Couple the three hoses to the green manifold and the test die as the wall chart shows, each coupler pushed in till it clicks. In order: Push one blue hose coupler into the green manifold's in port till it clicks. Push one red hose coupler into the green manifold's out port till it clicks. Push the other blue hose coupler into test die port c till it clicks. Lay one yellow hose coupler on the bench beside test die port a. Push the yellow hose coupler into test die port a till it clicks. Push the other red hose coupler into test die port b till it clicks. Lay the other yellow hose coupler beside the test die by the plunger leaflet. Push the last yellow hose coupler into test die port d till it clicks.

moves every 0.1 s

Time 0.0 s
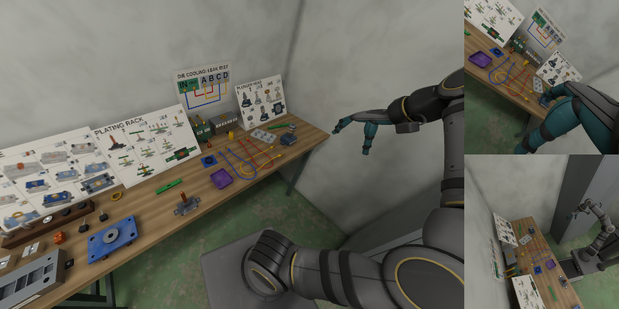C545 R587577337500600500463500593081t513490603i518589604m503590605e565568255 E479545

R499500501
B501497500
B505488501
R501500502 B511477502
B516465503
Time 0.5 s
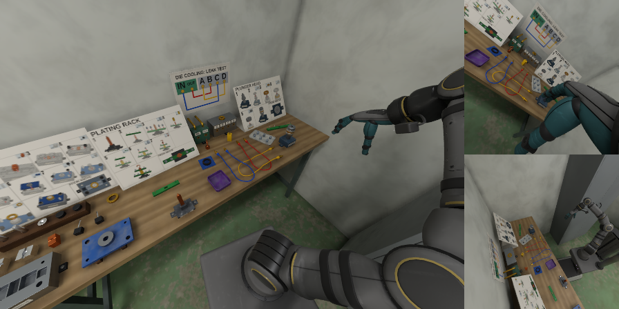C545 R587577338500600500463500593081t513490603i518589604m503590605e564568254 E479545

B520456504
B524448504
B526442505
B527439505
B528439505
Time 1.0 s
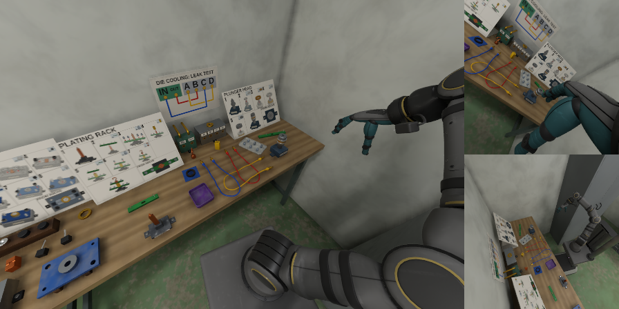C545 R587578337500600500463500593081t513490603i518589604m503590605e562568252 E479545

B527441505
B525446505
B521453504
B517462503
B512472502
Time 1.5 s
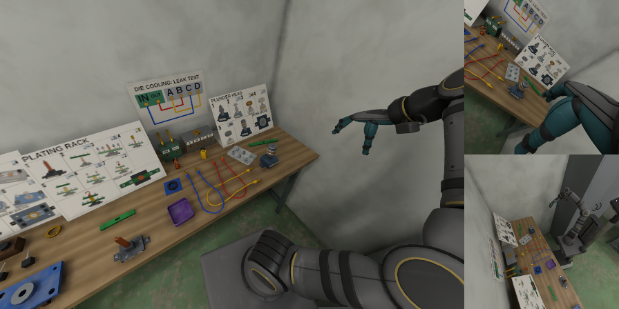C545 R587578337500600500463500593081t513490603i518589604m503590605e563568253 E479545

B507484501
hold
B501499500
B501499500
B501498501
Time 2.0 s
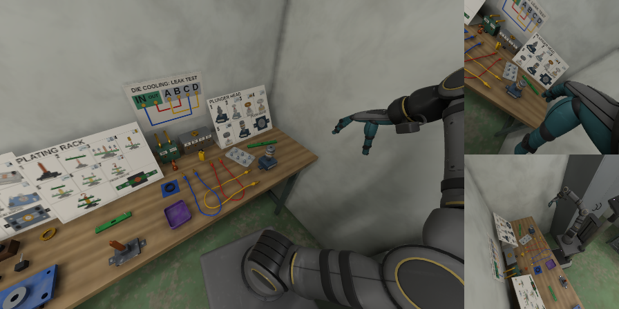C545 R587577337500600500463500593081t513490603i518589604m503590605e565568255 E479545

B501497501
B502496500
B502495500
B503494500
B503493501
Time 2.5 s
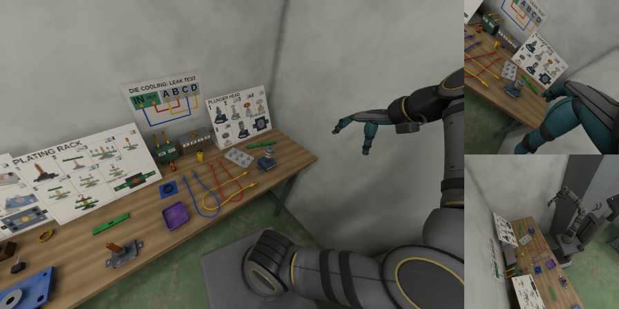C545 R587577337500600500463500593081t513490603i518589604m503590605e565568255 E479545

B503493501
B503492501
B504492500
B504491500
B504491501
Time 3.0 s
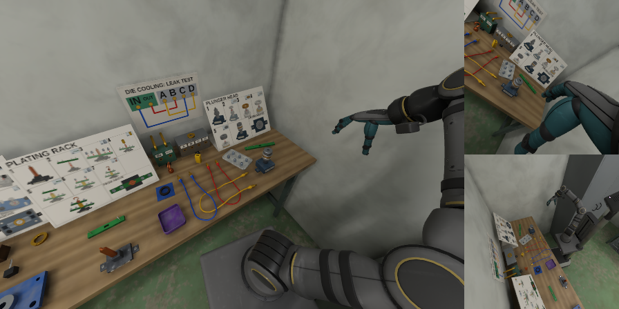C545 R587577337500600500463500593081t513490603i518589604m503590605e565568254 E479545

B505490501
B505490501
B505490501
B504490501
B504489501
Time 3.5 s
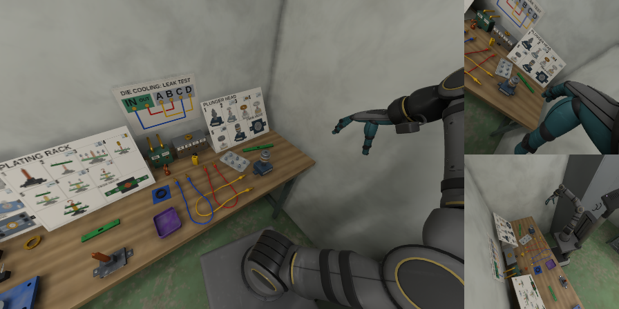C545 R587577337500600500463500593081t513490603i518589604m503590605e565568254 E479545

B505489501
B505490501
B505491501
B504491501
B504490500
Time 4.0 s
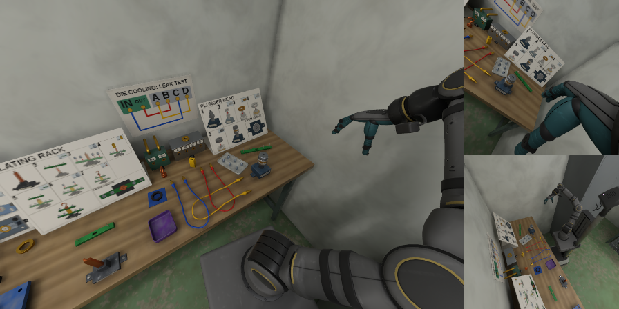C545 R587577337500600500463500593081t513490603i518589604m503590605e565568254 E479545

B504491500
B504491501
B503492501
B503493501
B503494500
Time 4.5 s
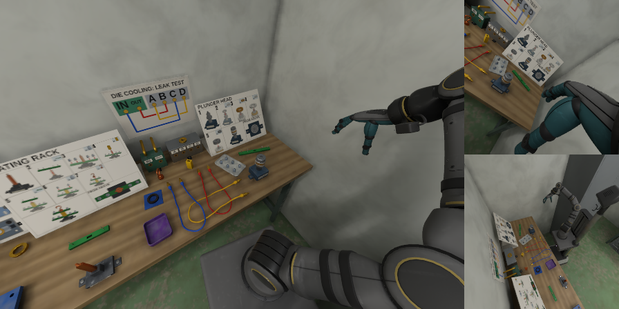C545 R587577337500600500463500593081t513490603i518589604m503590605e565568255 E479545

B503494500
B502495500
B502496501
B502496501
hold
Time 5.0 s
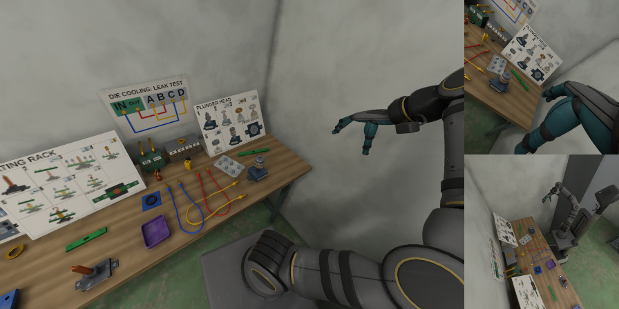C545 R587577337500600500463500593081t513490603i518589604m503590605e565568255 E479545

B501498500
hold
hold
hold
hold
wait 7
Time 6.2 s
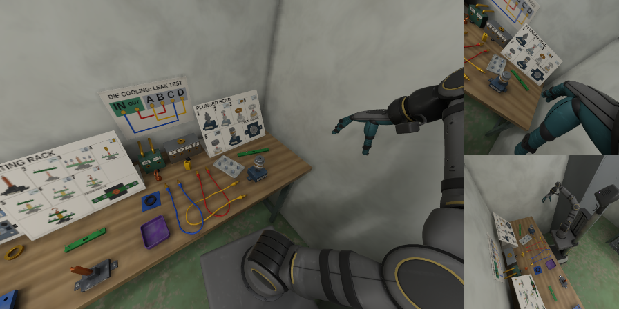C545 R587577337500600500463500593081t513490603i518589604m503590605e565568255 E479545

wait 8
E506500
E526502
E556505
E582507
E589508
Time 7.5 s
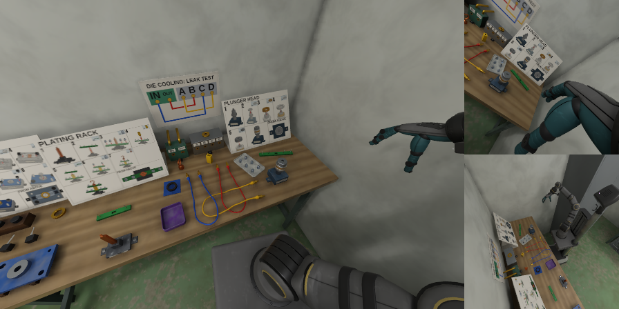C546 R609577316500600500485500599081t513490603i518589604m503590605e569567240 E492546

E574507
hold
hold
hold
hold
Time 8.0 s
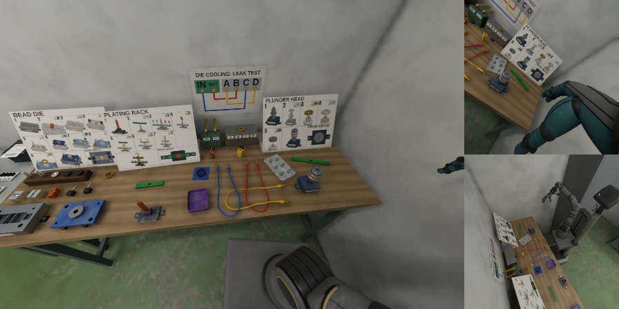C547 R624577292500600500506500600081t513490603i518589604m503590605e569567226 E503547

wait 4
Ri498500500m500490501
Ri497500500m500463490
Ri496500500m501450470
Ri497500500m502462462
Rm502482470
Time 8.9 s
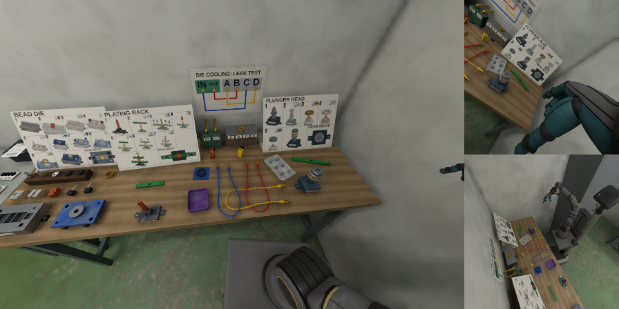C547 R624577292500600500506500600063t513490603i514589604m504541580e569567226 E503547

Ri499500500
Rm500498494
Rm500500496
Rt500505501i500496501m500500497
Rt500510501i500490501
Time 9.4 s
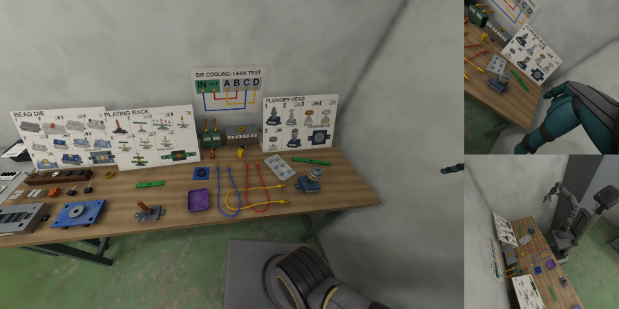C547 R624577292500600500506500600059t513490604i513588604m505537563e569567226 E503547

Rt500512501i500489501m500500499
Rt500513500i500487500
Rt500512500i500488500
Rt500505500i500494500
Rt501522497i501478497m500500498
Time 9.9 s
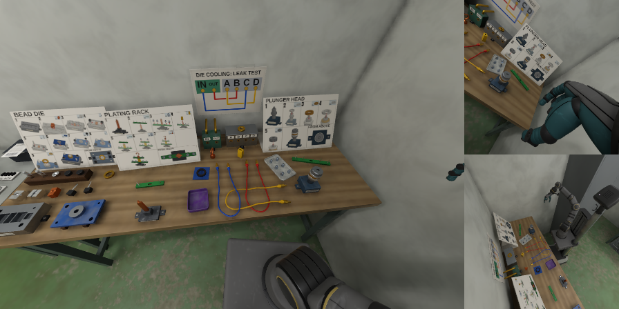C547 R624577292500600500506500600033t513508605i513570605m505537562e569567226 E503547

Rt500503500i500498500m499500500
Rt501519497i501482497m500500499
Rt499493501i499508501m500500501
R500500502
Ri499511501
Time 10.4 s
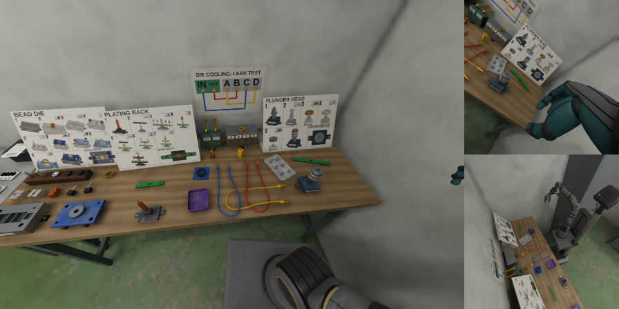C547 R624577292500600500506500600021t513516604i513563605m505537562e569567226 E503547

Rt500495500
R500500502
hold
hold
R497499506
R492499511
